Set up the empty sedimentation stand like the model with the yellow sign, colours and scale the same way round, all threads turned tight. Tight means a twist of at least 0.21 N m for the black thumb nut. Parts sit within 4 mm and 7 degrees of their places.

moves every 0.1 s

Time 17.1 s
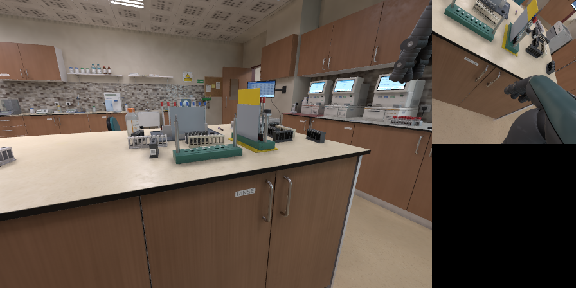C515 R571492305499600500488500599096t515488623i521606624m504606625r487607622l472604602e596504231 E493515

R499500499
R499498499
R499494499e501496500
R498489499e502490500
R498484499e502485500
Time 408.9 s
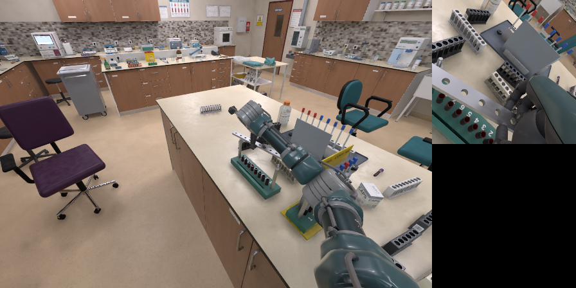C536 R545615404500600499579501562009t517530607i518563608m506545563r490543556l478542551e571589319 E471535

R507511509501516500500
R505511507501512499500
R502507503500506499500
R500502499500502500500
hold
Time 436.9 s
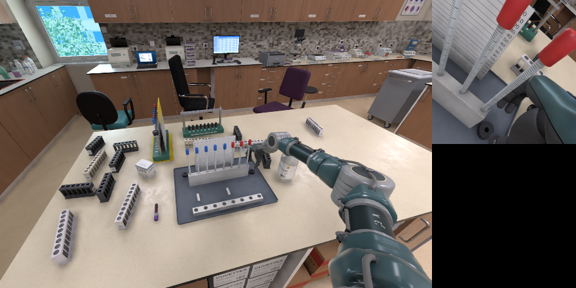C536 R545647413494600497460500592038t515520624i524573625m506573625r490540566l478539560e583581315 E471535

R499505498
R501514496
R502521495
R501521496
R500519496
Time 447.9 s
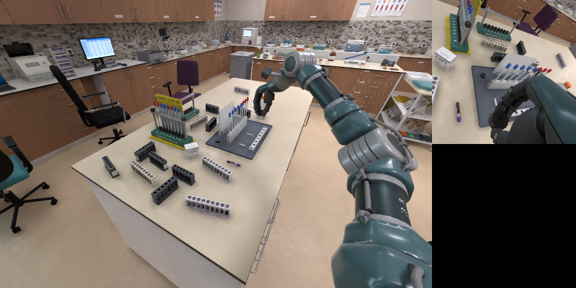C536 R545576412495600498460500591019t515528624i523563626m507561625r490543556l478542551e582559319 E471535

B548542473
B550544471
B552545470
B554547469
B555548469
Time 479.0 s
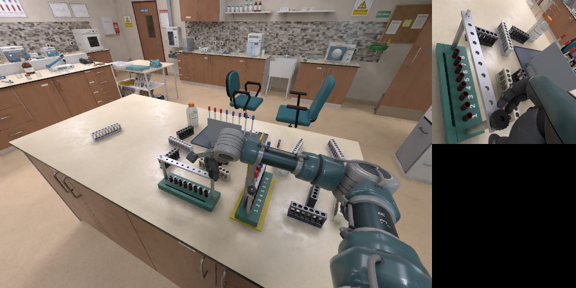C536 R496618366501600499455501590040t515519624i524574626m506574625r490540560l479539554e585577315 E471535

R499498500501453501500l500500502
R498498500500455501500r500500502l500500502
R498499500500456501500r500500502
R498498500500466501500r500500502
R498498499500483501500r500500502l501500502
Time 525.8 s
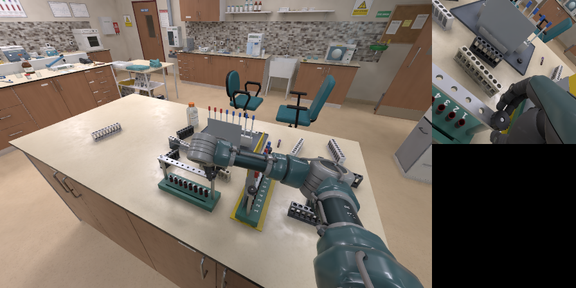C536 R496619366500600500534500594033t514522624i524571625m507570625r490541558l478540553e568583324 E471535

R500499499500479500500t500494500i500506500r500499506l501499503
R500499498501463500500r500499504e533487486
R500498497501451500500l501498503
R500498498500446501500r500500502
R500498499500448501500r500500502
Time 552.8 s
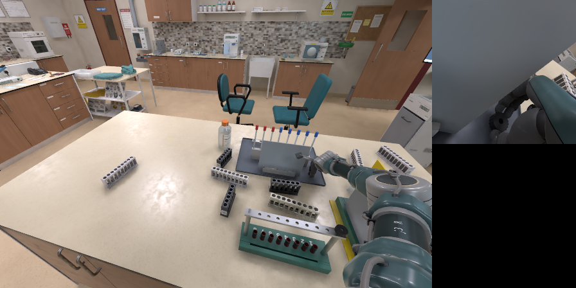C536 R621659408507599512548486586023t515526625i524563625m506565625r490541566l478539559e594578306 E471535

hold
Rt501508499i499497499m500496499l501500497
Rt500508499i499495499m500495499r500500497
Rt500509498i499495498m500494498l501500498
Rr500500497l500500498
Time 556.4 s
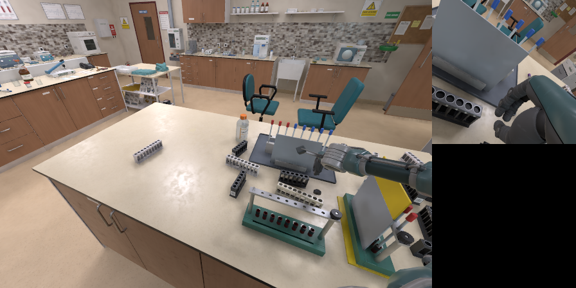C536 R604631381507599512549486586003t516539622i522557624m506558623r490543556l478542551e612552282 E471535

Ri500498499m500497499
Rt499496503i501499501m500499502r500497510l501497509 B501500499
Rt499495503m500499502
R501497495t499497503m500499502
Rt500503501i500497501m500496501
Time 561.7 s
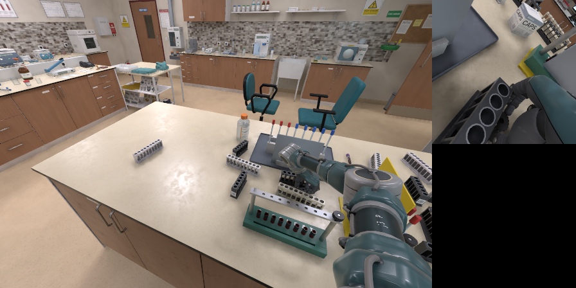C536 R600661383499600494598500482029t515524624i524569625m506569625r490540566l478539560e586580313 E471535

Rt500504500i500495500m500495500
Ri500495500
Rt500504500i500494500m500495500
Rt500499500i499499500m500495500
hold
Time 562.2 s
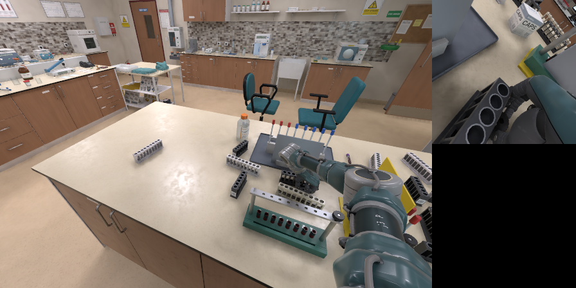C536 R600661383499600494598500482022t515526625i524564626m506562625r490540566l478539560e586580313 E471535

Rt500503499i499497499m500500499
Rt501510498i500494499m500499499r500500499l501500499
Rr500500497l501500497
Rt501510498i499494499m500497499
Ri499494498r500500497
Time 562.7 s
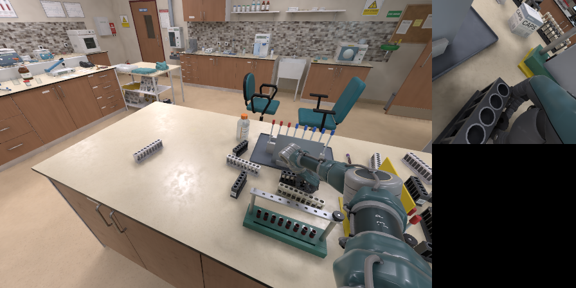C536 R600661383499600494598500482020t514528624i524563626m506562625r490540563l479539557e586580313 E471535

Rr500500497l501500497
hold
Rt502509498i499494498r500500497
R499496498r500500497l500500498
R499482498
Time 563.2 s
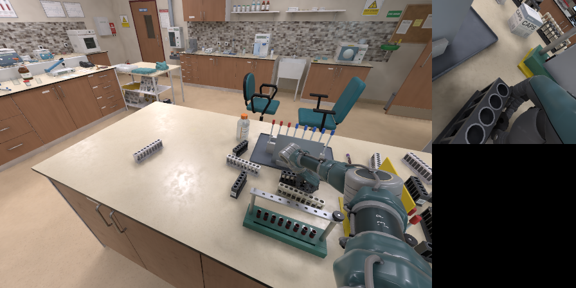C536 R600660383499600493598500482020t515527624i524563626m506562625r491540559l479539554e586580313 E471535

R500466498
R500453498500497500500r499501498l500501498
R499448498500493500500
R495457496500484500500t502511498i498493498m500497499
R491471494500475500500t502512497i498492498m500496499r500502499l500501499
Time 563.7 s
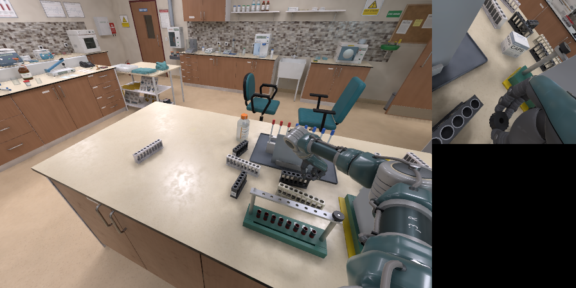C536 R599638382500600494600500498020t515528624i524563626m506562625r490541557l479540552e595571307 E471535

R487483493500470500500t502513497
R485488492500469500500t502511498
R483491491500469500500t502509498i499493498m500497499r500501499l500501500
R482492490500469500500
R482493489500469500500
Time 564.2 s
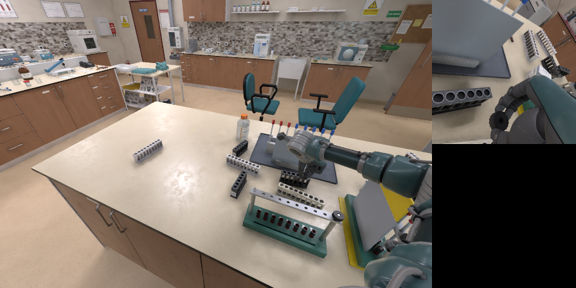C536 R591633378504600494585500553020t515528624i524563626m506562625r490543556l478542551e605563296 E471535

R482492489500469500500m500498499
R482492490500469500500t502511498i499492498m500497499
R482492490500469501500t501510498i499493498
R482493490500469501500t502511497i499492497e511491479
R482493489501470500500t501510498i499493498e509490479
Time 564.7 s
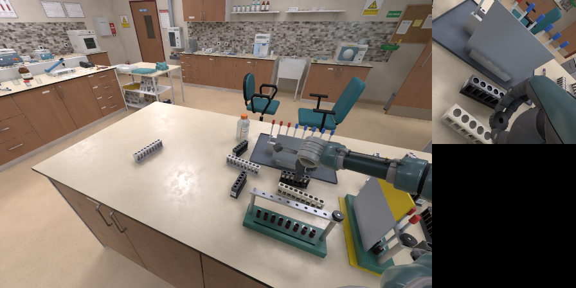C536 R582629374506600497542500591020t515528625i524563626m506562625r490543556l478542551e611555285 E471535

R482492490501470500500t501509498m500498499e507490482
R483493489500469500500t502510497i498492498m500497498
R482493490500469501500t502512497
R482493490500469500500t502513496i498491497m500496498
R482492490500469500500
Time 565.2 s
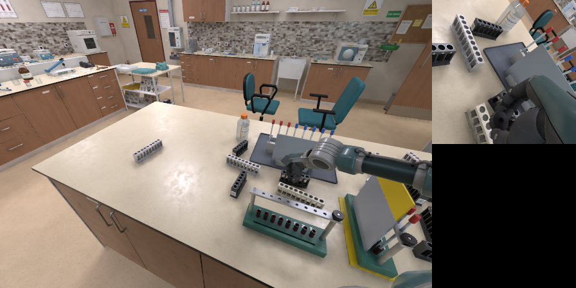C536 R572625369507600501486500599020t515528624i523563626m506562624r490543556l478542551e614550277 E471535

R482493490500469500500
R483493489500469500500
R482493490500469501500
R482493490499469501500
R482493490500469500500
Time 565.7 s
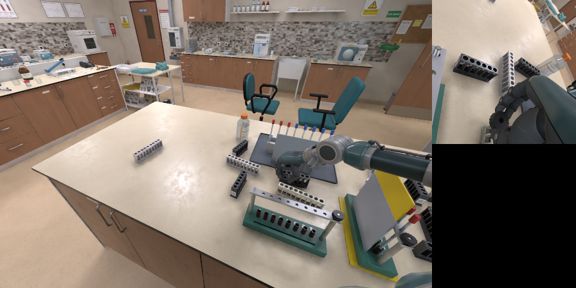C536 R563622364505600504435500576019t515528624i523563626m506562624r490543556l478542551e614548275 E471535

R481493489500469500500
R481494489500469500500
R481493490500468500500
R482493490500468500500
R482493490500469500500
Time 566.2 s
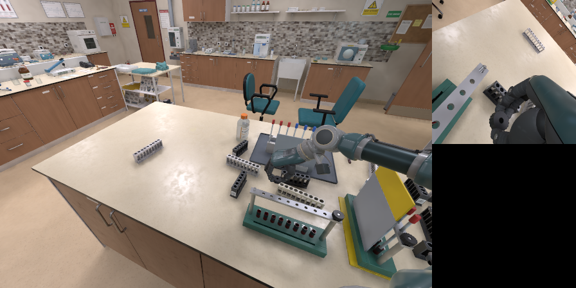C536 R554618359502600507404500528020t515528624i523563626m506562624r490543556l478542551e613553280 E471535

R482493490500469500500t501511498i499492498m500497500
R482493490500469500500t501512497i499491497m500497499
R483494489499469500500t501511497i499492497
R483493489499469499500t502510498i499492498m500498499
R482493490500469499500i499493498
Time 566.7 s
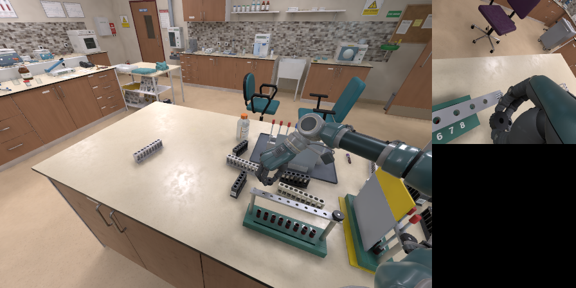C536 R545615355498600506404500471020t515528624i524563626m506562625r490543556l478542551e608558290 E471535

R482493490500469500500t502511497i499492498m500497499
R483494490500470500500t502512497i498491497
R484495491500473500500t502513496
R486497491500475500500t502509498i498493498m500498499e486505520
R488498492500479499500i499493498e487502517
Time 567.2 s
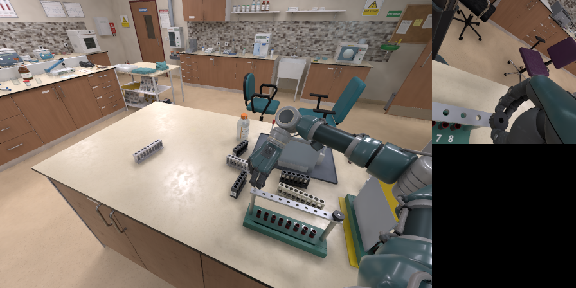C536 R537613350495600505431500428020t515528624i524563626m507562625r490543556l478542551e601563302 E471535

R490498494500483499500
R491501494500486500500
R493504495499488500500
R496503496499493500500
R498501497500497500500
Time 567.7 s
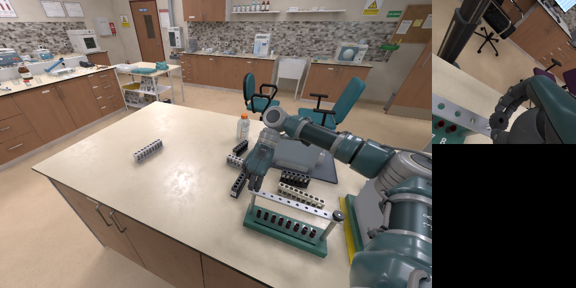C536 R533613349494600503447499415020t515528624i524563626m507562625r490543556l478542551e596564307 E471535

hold
hold
R499500501
R498501503500500499500
hold
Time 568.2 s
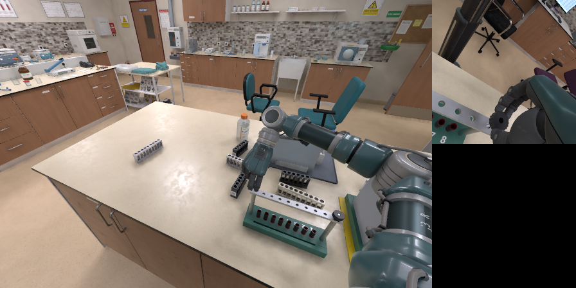C536 R533614350495600503448500415020t515528624i524563626m507562625r490543556l478542551e595565308 E471535

hold
hold
hold
hold
R499500499500500499500
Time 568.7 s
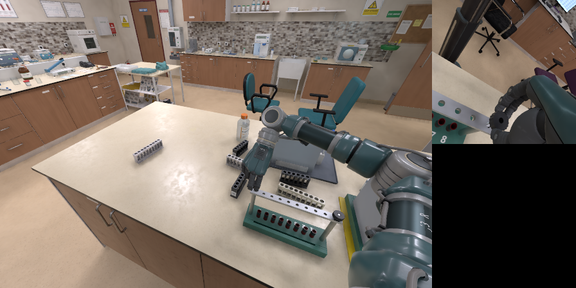C536 R533614350495600503448500415020t515528624i524563626m507562625r490543556l478542551e595565308 E471535

R499501499
R499503499500500499500
R499505498
R499505498
R500505498
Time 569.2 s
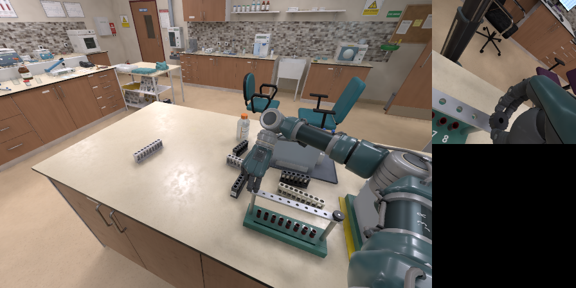C536 R533616350496600503448501415020t515528624i524563626m507562625r490543556l478542551e595565309 E471535

R500505499
R500505499
hold
hold
R499499499500508500500t502511497i498491497
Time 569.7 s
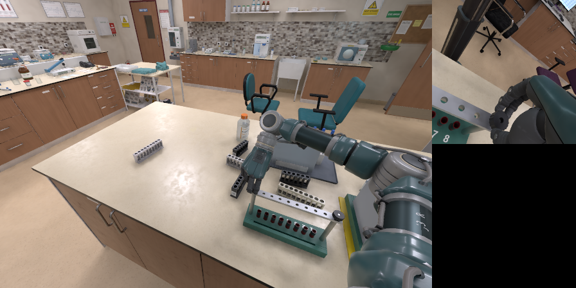C536 R533618350496600503447501415020t515528624i524563626m507562625r490543556l478542551e595566309 E471535

R499499499500519500500t502512497i498490497m499497499
R499499499501534500500t502513497
R500498499501546500500
R500498499501552500500
R499498499500554500500t502512497
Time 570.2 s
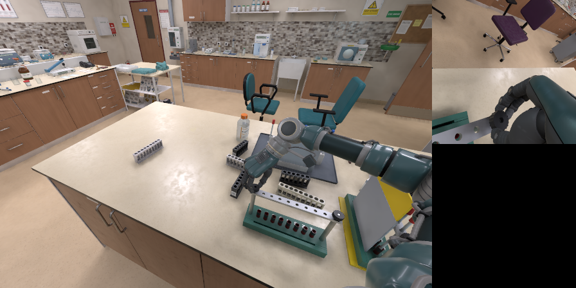C536 R533618350500600505404502474019t515528624i524563626m506562625r490543556l478542551e605561296 E471535

R499498499501551501500
R500499500501548501500
R500499499501544501500
R499498500501540500500
R499499500500538500500
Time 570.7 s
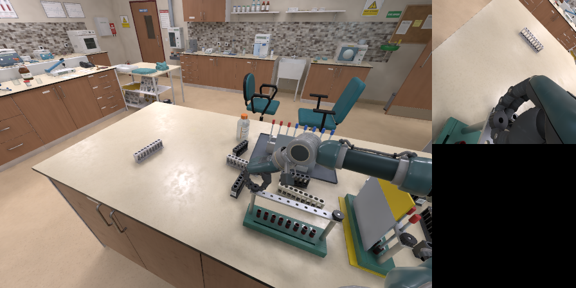C536 R533618351504600504415501553019t515528624i524563626m506562625r490543556l478542551e612554283 E471535

R500499499500538500500e503500494
R500499499500537500500
R500499500501538500500
R500499499501542500500
R500499500501547500500
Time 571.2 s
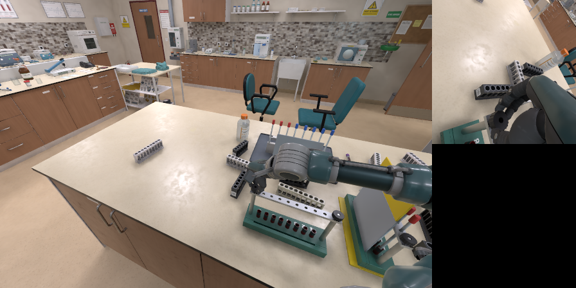C536 R534618350505600501471501596019t515528624i524563626m506562625r490543556l478542551e611556285 E471535

R500499500500550500500
R499499499500552500500
R499500499500554500500
R500500499500554500500
R500499499500538499500
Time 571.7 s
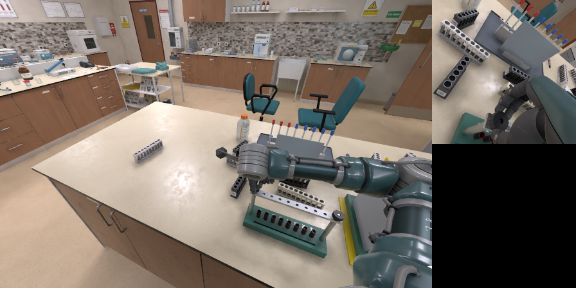C536 R534618350503600497560500580019t514527624i524562626m506561625r490543556l478542551e598566305 E471535

R499499499500517499500
R500499498
hold
Ri499492497m501499500
Rt501506499i499496499m500499500
R499499499499499500500t499500500i500501500m499500500
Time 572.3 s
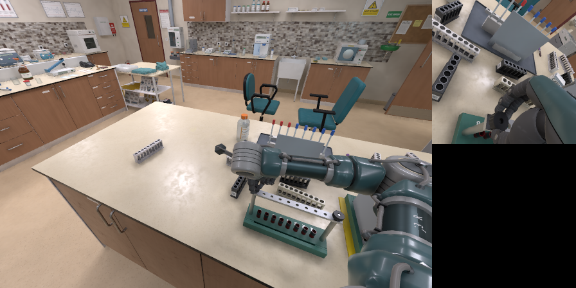C536 R534618350503600497566500575020t514527624i524562625m506562625r490543556l478542551e595568308 E471535

R499499499499495500500t500499500m499501500
R499499498500490500500t500498500i500502500m500502500
R499500497501476500500t500498500i500502500m500503500
R499500497501460501500t500497500i500504500m500504500
R500499496501450501500t501492500i500510500m500511500r500500503l500498504
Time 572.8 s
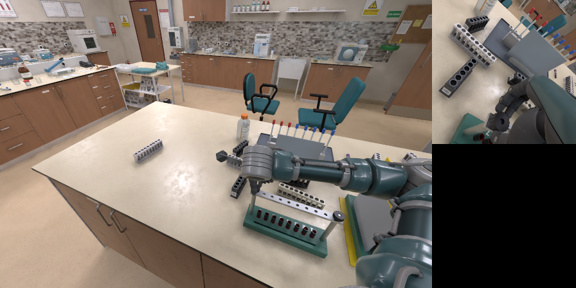C536 R534618350504600498537501593026t513524625i524566626m505565625r490543556l478542551e602564300 E471535

R500498497500447501500t501494500m501510500r500499503l500499503
R499499498500450501500r500498507l501498506
R499499499500453502500r500499503l501500503e516483466
R500499499500456502500t501500500l500500503
R500499500500460502500r500500502l500500502
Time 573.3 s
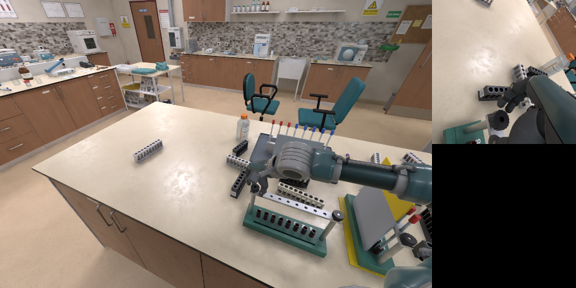C536 R533618350503600500451501587042t514518625i524575626m506575625r490541561l478540557e612554283 E471535

R500499500500463502500r500500503
R499499500499464502500
R499499500499463502500r500500502l500500501
R498499499500462501500r500500502
R498499499500459501500
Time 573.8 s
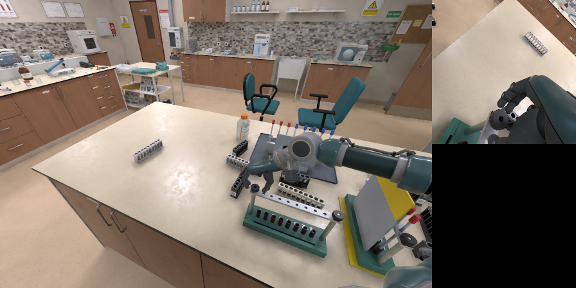C536 R534618350501600500407500536041t515518625i524575626m506575625r490541565l478540559e611555284 E471535

R498499499500453500500r500499501l501499501
R499499499500449500500
R499499499500447500500
R498500499500447500500e473516539
R498500498500447499500
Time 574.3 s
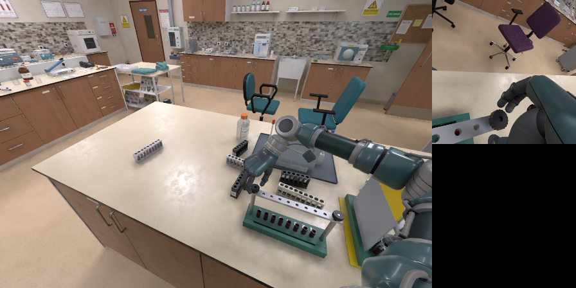C536 R533618350499600501414500448041t515518625i524575626m506575625r490540566l479539560e601564301 E471535

R499499497500448499500
R499500496500448499500
R499500497500461499500
R499500497500481498500
hold
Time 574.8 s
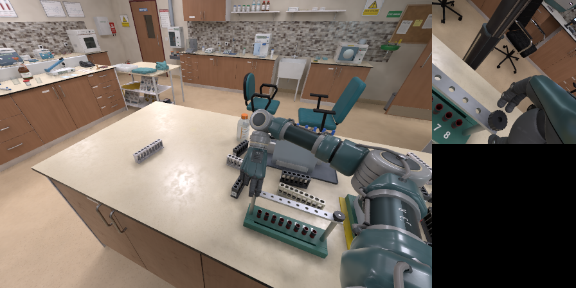C536 R533618350499600500471500404041t515518625i524575626m506575625r490540566l479539560e589568313 E471535

hold
hold
hold
R499500499
R499500499
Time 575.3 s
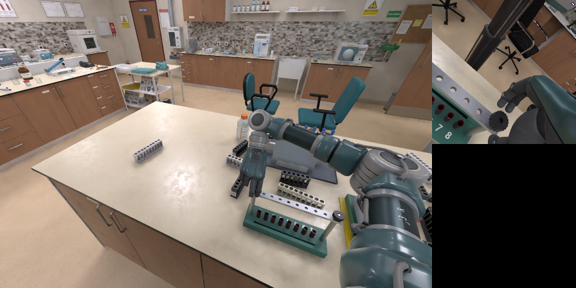C536 R533618350500600500472500404041t515518625i524575626m506575625r490540566l479539560e589568314 E471535

hold
hold
R500500498500501500500t500504500i500495500m500497501
Rt500510500i500490500m500492501
R500499498500501500500t500513500i500487500m500488500
R500499498500502500500t500511500i500493500m500488500
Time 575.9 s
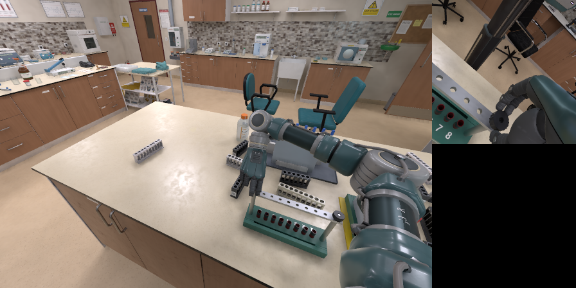C536 R533618350500600500471500404026t515526625i524566626m506568626r490540566l479539560e589568313 E471535

Rt500500499i500494499m500494499
R499499498501501500500t500503499i499496499m500499499
R499500498501501500500t501509497i499494498m500498498r500500498l500501498
R500499499500503500500t501512497r500500497l501500497
R500499499500509500500t501512497i499494498m500497498
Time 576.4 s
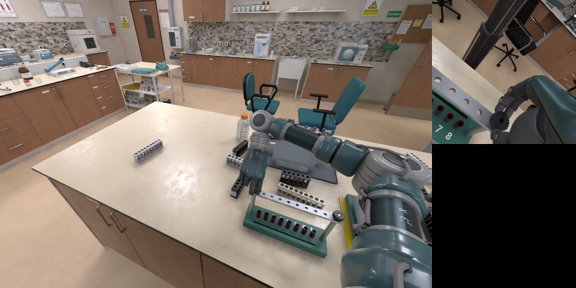C536 R533618350500600500467500405021t515528624i524563626m506564625r490540564l479539558e590568313 E471535

R499499498500519500500m500496499r500500497l501500497
R499498498500535500500i499493498r500500497
R499498499500549500500l500500498
R499498499501556500500r500500497l500500498
R499499499501557500500t503512497i498493498m500495498l500500498
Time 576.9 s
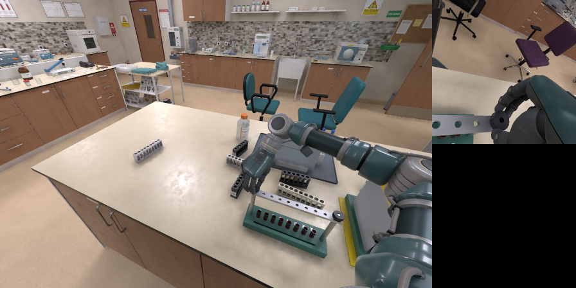C536 R533618350501600500415501448021t514528624i525563626m506564625r491540560l479539555e601564301 E471535

R499499499501557501500t503514497i498492498m500494498r500500497l500501498
R499499499501556501500r500501498l500501498
R499498499501550501500e518485468
R499499499501543501500r499501499l500501499
R499499500501539500500
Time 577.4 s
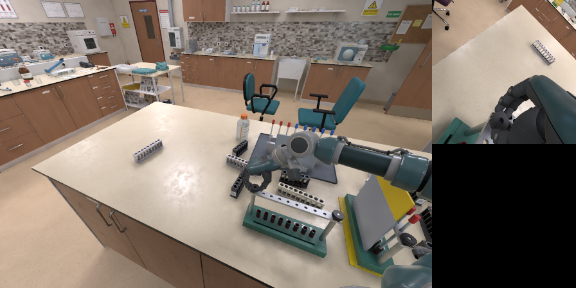C536 R533618350500600500408500539020t515528625i524563626m507563625r491541558l479540552e611556285 E471535

R499499499500537500500
R499499499500536500500r500501499l500501499
R499499499500536500500
R499499499500539500500
R499499500501541500500r500502499
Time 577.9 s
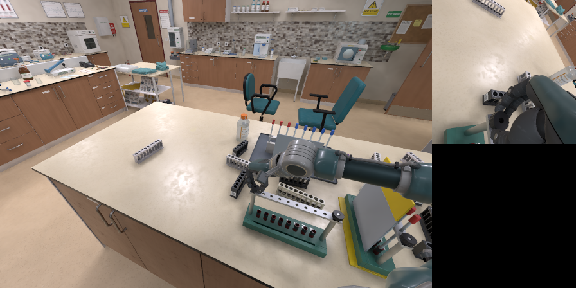C536 R533618350500600499453501588020t515528625i524563626m507563625r490542556l478542551e612554283 E471535

R499499500501544500500
R499500499500550500500
R499500499500555500500
R499500499500558500500
R498500499500553499500e466521544
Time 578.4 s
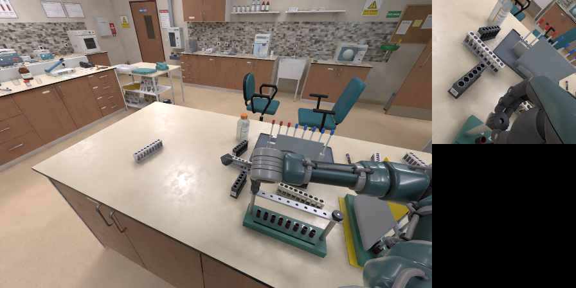C536 R533618350499600500542500591020t514528625i524562626m507563625r490543556l478542551e602564300 E471535

R498499499500532499500t505514496
R499499499499512499500
hold
hold
R499499499500499499500t504510497i499495498m499496498
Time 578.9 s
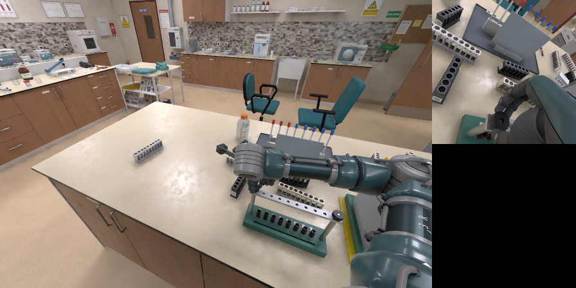C536 R533618350499600500566500575020t514528625i524562626m507563625r490543556l478542551e596567307 E471535

R499499499500498499500t501503500i500499500m500499500
R499499498499494500500t500499500i500501500m500501500
R499499498499486500500t500499500i500501500m501502500
R499500498500471500500t500498500i500502500m500502500
R500500497500456499500t500498500i500503500m500503500
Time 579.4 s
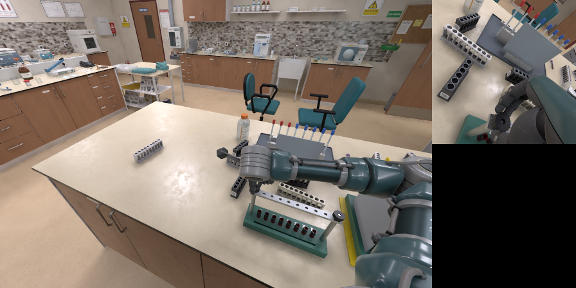C536 R533618350500600500547500588024t514525625i524564626m507565626r490543556l478542551e601564302 E471535

R501499496500449499500t500494500i500508500m500506500r500499502l500499501
R501499497500448500500t501492500i500510500m500509500r500498504l500498504
R500499498500451500500t501495500r500497505l501497504
R500499499500455500500r500499506l501499505
R500499500500459501500
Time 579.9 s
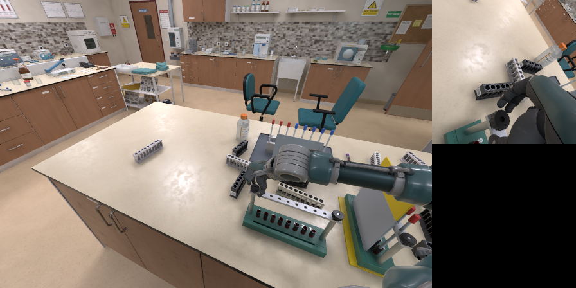C536 R533618350501600500461501592041t515518625i524574626m506575626r490540561l479539555e612555284 E471535

R500499500500462501500r500500504l500500503
R500499500500463501500
R499499500500463501500r500500502l500500502
R499499500500463501500r500500502
R499499499500463500500
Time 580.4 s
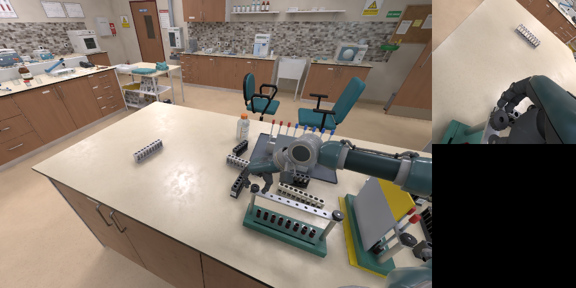C536 R533618350500600500411500546041t515518625i524575626m506575626r490541565l478539559e612554283 E471535

R499500499500458500500
R498500499500451500500
R498499499500448500500
R498500499500448500500
R499500498500448500500e472515539
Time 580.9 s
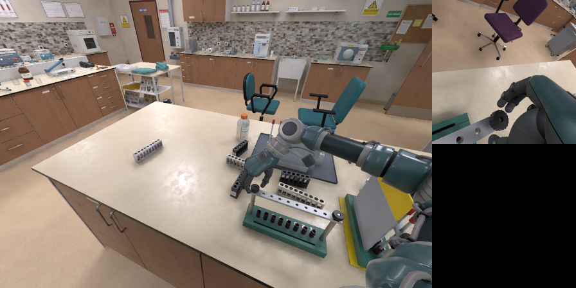C536 R533618350500600501407500462041t515518625i524575626m506575626r490540566l478539559e603563298 E471535

R499500498500447499500
R499499497500447499500
R499500496500449499500
R499500497500465499500
R500500498500485498500
